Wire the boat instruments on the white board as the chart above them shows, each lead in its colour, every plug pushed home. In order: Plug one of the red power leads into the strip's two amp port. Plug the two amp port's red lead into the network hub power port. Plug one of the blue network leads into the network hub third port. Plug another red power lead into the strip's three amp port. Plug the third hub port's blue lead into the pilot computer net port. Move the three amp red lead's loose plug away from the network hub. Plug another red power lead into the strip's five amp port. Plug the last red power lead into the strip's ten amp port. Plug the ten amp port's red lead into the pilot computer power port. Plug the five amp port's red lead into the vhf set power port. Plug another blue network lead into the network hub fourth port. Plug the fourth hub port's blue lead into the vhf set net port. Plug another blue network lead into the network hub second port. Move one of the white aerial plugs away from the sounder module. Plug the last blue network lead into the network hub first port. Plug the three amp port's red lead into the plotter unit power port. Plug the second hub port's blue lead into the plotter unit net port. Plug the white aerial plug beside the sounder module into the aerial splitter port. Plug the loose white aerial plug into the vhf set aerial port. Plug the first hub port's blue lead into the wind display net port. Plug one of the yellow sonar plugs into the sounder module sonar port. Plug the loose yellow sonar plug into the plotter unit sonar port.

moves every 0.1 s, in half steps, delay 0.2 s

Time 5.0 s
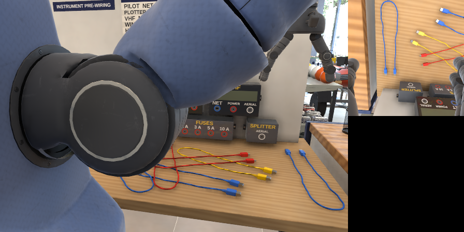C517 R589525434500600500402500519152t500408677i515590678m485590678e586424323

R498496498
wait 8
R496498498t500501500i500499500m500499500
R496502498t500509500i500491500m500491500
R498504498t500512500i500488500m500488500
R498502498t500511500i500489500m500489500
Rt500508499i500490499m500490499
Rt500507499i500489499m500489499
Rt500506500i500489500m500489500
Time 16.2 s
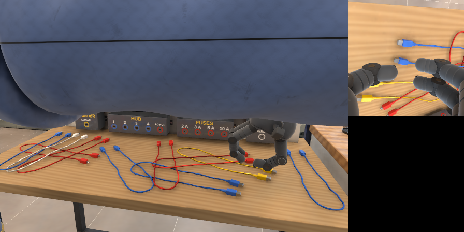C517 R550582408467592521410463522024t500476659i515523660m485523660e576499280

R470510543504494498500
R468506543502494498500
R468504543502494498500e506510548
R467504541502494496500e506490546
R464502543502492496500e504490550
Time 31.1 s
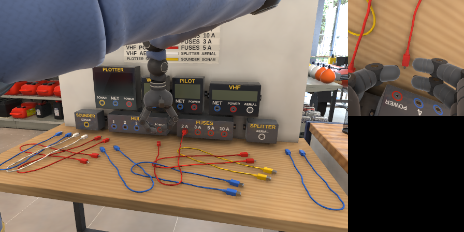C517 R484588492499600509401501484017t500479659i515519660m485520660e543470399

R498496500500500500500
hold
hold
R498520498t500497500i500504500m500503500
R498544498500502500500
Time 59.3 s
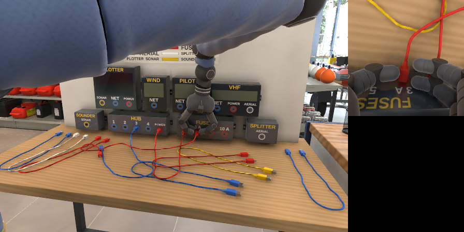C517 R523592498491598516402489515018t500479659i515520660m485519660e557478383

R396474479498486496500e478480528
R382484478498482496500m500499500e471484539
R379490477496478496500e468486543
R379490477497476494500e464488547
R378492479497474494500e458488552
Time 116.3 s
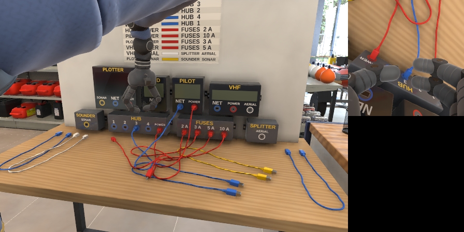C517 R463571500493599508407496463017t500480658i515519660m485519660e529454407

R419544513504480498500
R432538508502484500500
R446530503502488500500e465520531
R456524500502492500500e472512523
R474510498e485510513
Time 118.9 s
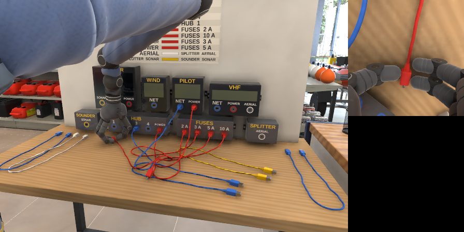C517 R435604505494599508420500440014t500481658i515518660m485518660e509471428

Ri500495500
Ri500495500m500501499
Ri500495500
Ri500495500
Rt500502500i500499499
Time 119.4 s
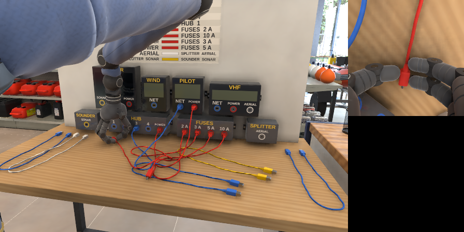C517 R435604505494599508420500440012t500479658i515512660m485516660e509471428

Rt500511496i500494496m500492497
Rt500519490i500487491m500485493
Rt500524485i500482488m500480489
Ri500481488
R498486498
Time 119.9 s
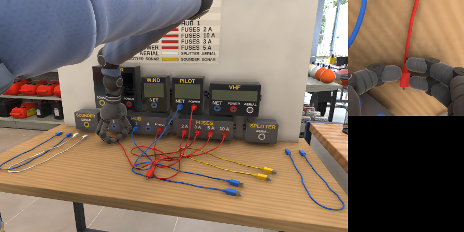C517 R435605505494599508420500440007t500482658i515509660m485515660e509471428

R498464498t500523485m500481489
R498438498500504498500i500481488m500480489
R498416498500506498500e497454488
R502398498500510500500e500444482
R508384497498514500500e508440473
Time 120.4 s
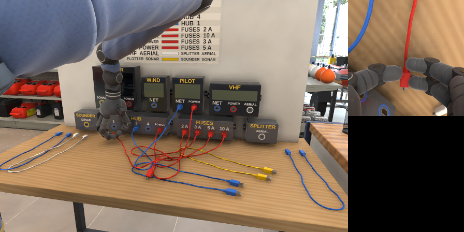C517 R435598505495599509419501441006t500483658i515508660m485515659e510467427

R529384489498516500500e519444466
R557394483498518500500e536450455
R584416476498520500500e553464445
R604446471498522498500e563480440
R614468470498524498500e567492440
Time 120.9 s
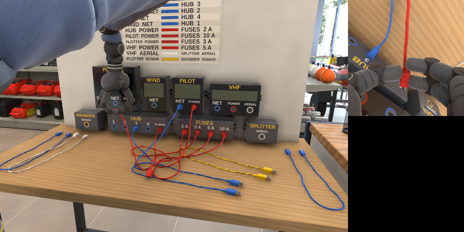C517 R442570503496599509412501452006t500483658i515508660m485515660e515451417

R618476468498524498500e569500438
R618478468498524500500e567502436
R620482467498524500500e565506436
R622486467498526498500t500520487i500483490m500482491e561508436
R620488467500526498500t500517490i500486492m500485493e555510439
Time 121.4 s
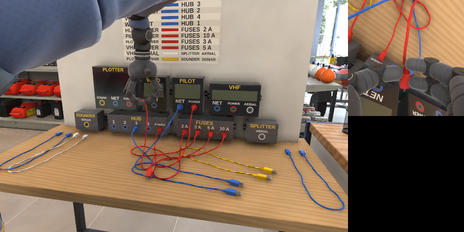C517 R472560496497600509404500472005t500483658i515508660m485515660e533448399

R618490468500524498500e551512439
R620494467498524498500e549518441
R620498467498524498500e545518444
R620500467498524498500e541518444
R620502467500522498500e537518446
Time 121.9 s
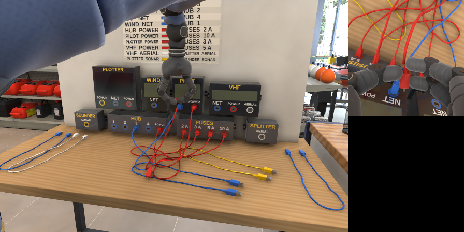C517 R505558487499600508400500495006t500483659i515508660m485515660e548450381

R618508468500520498500t500519488i500484490m500483491e536524451
R618514470500518498500e532526457
R612524474500516498500t500518489i500484491e527528465
R597526489500514498500t500519488i500483490e517526484
R577528513500512498500t500522486i500482488m500481490
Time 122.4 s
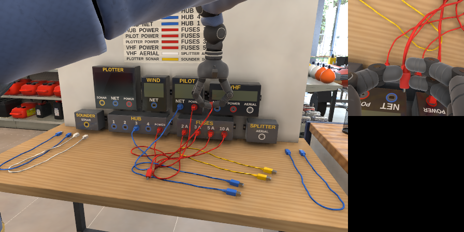C517 R538561478501600508401500514006t500483659i515508661m485515660e559455366

R551522534t500524484i500480486m500479488
R526516544500502498500
R507508536
R499500516
hold
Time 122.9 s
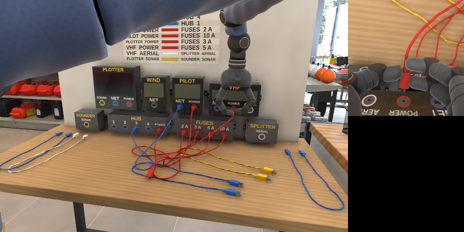C517 R557568482501600507403500522006t500483659i515508661m485515660e559460369

hold
R496498498
R496498500
hold
R496496500
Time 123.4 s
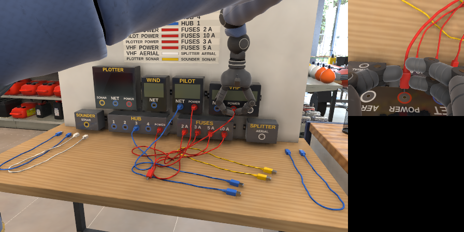C517 R557569484502600507403500522005t500483659i515508661m485515660e559460371

hold
hold
hold
R501500510492498503500
R504502520484496503500
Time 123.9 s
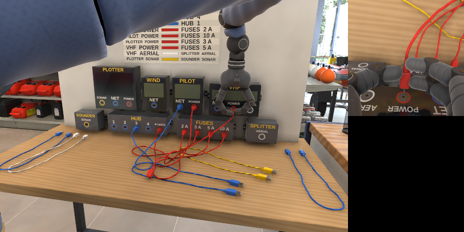C517 R557569485502600507403500522005t500483659i515508661m485515660e558460371

R502500526486498503500
R502496520
R501494508498500498500
hold
hold
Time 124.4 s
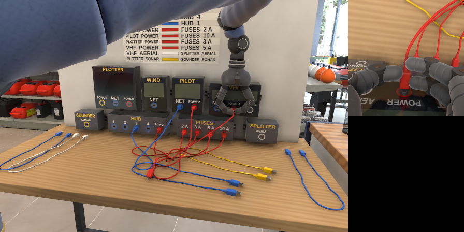C517 R558569489499600499402500521005t500483659i515508661m485515660e552460382

R499498506
R501498512
R501496516
R502496520e484502523
R502498522e484502523
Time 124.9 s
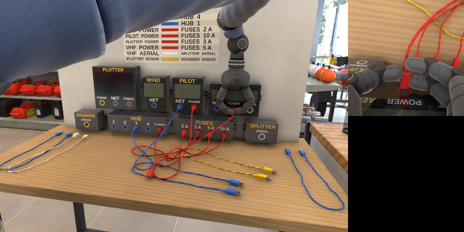C517 R558569489500600498402500521005t500484659i515508661m485515660e551460384

R502496522e486504523
Re488506521
hold
hold
hold
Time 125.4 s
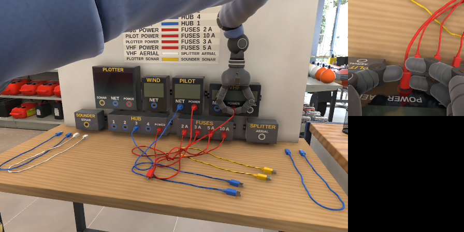C517 R558569490500600498402500521006t500483659i515508661m485515660e550460385

R499498508t500521486i500482488m500481490
R496498500t500512492i500493493m500490494
R496498498t500501498i500506498m500500499
Rt500496500i500511499m500504500
R496496498i500512501m500504501
R495496494t500496501i500508501m500504500
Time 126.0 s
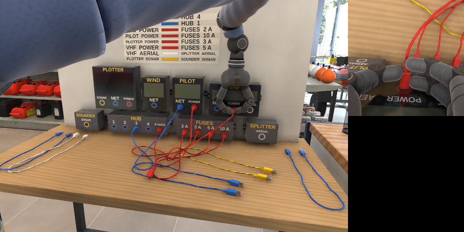C517 R558569490500600499402500521007t500483658i515509660m485516659e551460384

Ri500503501
R495496494t500500501m500501500
Rt500501500i500499500m500499500
hold
hold
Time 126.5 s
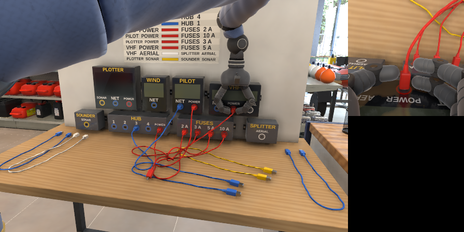C517 R558569490500600499402500521019t500478659i515520660m485520660e551459384

hold
hold
hold
R499496494
hold
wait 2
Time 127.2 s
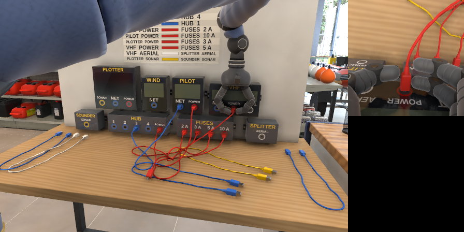C517 R558569489500600498402500521017t500479659i515519660m485519660e551459383

R496496496t500505500i500495500
hold
Ri500495500
R498496496t500501500i500495500
Rt500498500i500495500
Ri500495500
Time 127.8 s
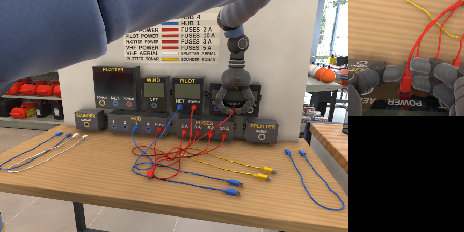C517 R558569489500600498402500521011t500484659i515514660m485519660e552459383

Ri500494500
Ri500494499
Ri500494499
Ri500494499
Rt500509495i500493495m500493497
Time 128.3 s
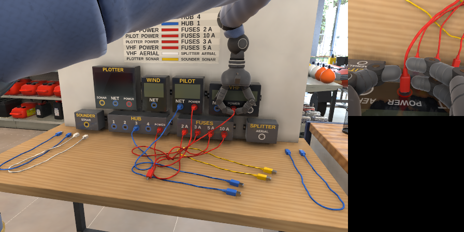C517 R558569489500600498402500521010t500481659i515509661m485519660e552459382

Rt500518489i500486490m500486493
Rt500524484i500481486m500481490
Rt500522486i500482488
Ri500484490m500483491
hold
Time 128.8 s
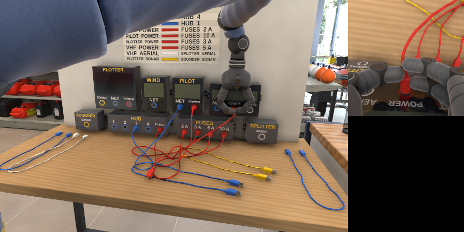C517 R558569489500600498402500521001t500487656i515503658m485516658e552459382

R496496502t500520487i500484490m500482491
R497496506
R497494510i500483490
R497496514i500483489
Rt500521486
R499496512m500481490
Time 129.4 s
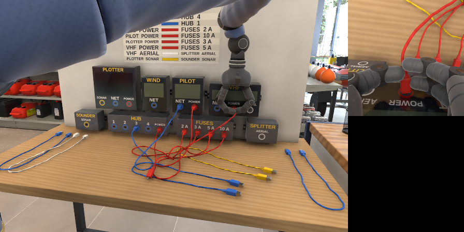C517 R558569489500600498402500521000t500487657i515503658m485516659e551460383

hold
hold
R499496514
R499496516
R500496518
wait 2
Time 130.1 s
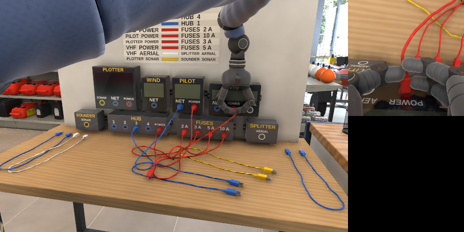C517 R559569489500600499402500522000t500487657i515503659m485516659e551460383

R497496508t500519488i500486491m500483491
R494496499t500509494i500497496m500491495
R494494497t500497500i500511500m500500499
R496490496t500493502i500515502m500503501
R493474495t500493502i500515502m500504501
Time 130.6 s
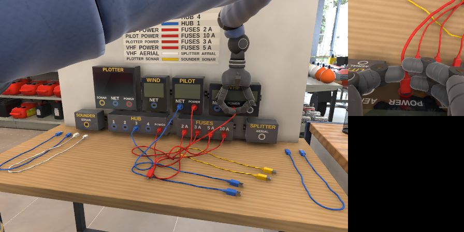C517 R558569489500600499402500521001t500487657i515504659m485516659e552460382

R497460488t500494502e496484496
R514450479500498500500t500497501i500503501e501480486
R538450471502498500500t500499500e508484477
R567470468502496500500t500501500i500499500m500499500e514496473
R590496468504494500500
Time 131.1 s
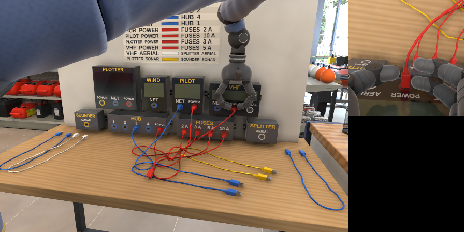C517 R559563487500600499402500520019t500478659i515520661m485520660e552456379

R598524469506494497500
R594546470506494497500
R586560472506492497500
R578566475508492497500e522542482
R574566475508492497500e522546480
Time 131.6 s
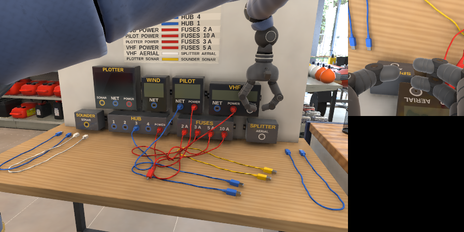C517 R582565479500600503401500516017t500479659i515520661m485519660e559459370

R568562476508494497500e525562484
R562554476506496497500e521560488
R554544479504496498500
R543530482e510540495
R531520485504498498500e510540497
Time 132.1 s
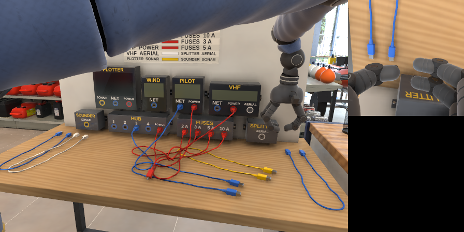C517 R602583472501600508400500509017t500479659i515520661m485519660e565471364

R517508490e504526504
Re501516506
hold
hold
R496516500t500497499i500503499m500504500
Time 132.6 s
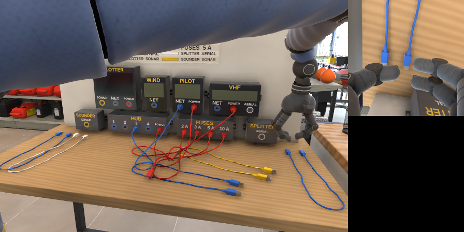C517 R610588470501600510400501507017t500479659i515520661m485519660e567477361

R494536501
R494548501t500497500
R494550499i500501500
R496542498500500500500
R496530496
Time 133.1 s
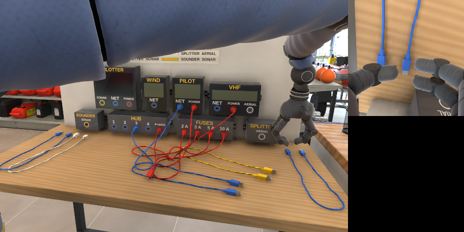C517 R609595470502600509400501508023t500476658i515522660m485522660e567481362

R488512499
R480504500
R476498502
R478498502
R486500501
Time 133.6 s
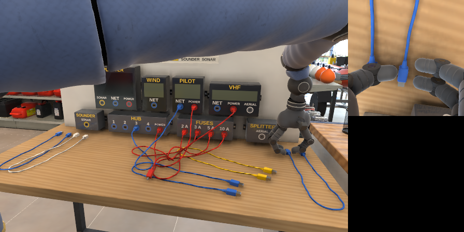C517 R607603470501600509400501508024t500476659i515522660m485522660e568485363

R496502498
R500502498
R500500498
hold
hold
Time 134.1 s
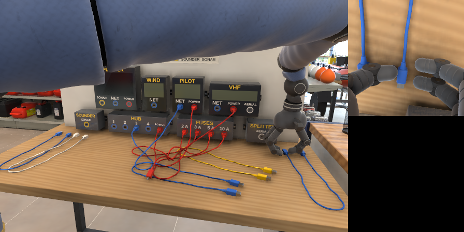C517 R605604470502600509400501508024t500476659i515522660m485523660e568485363

hold
hold
R500498500500498500500t500506500i500495500m500495500
R504500500500494500500
R502500498m500495500
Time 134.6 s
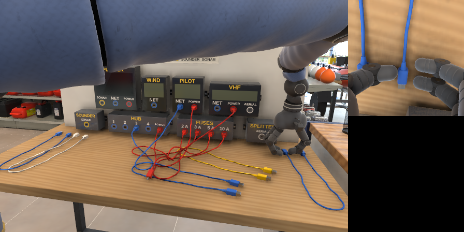C517 R605604470502600509400501508024t500476659i515522660m485523660e568485363

Rt500503500i500495500m500495500
Rt500503500i500495500m500495500
Rt500498500m500501500
Ri500495500m500501499
Rt500503498i500498499m500496498
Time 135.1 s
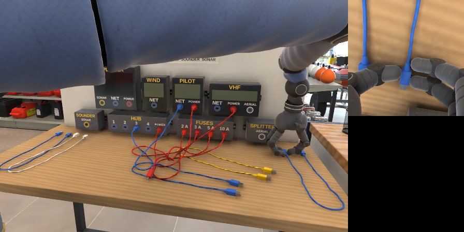C517 R606605471501600509400501505011t500482659i515515660m485516660e568485363

Rt500514493i500491495m500488495
Rt500522487i500486491m500482491
Rt500523485i500483489m500480489
Ri500483490
Rt500522485
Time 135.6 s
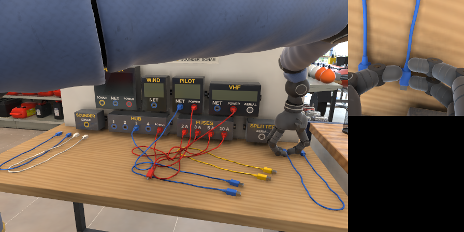C517 R606605471501600509400501505007t500483658i515512659m485515659e568485363

Rm500479489
R498492498i500483490
R498474498
R496452496
R487432485
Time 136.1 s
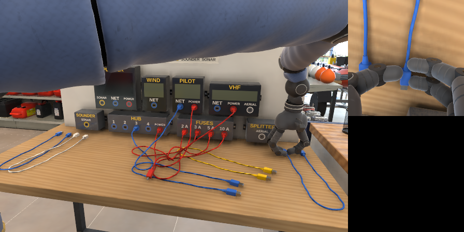C517 R606604470501600509400501505007t500484658i515511659m485515660e568485363

R473426468
R455430444
R437442421498502502500
R424452412e524494406
R413460419498502504500e519498416
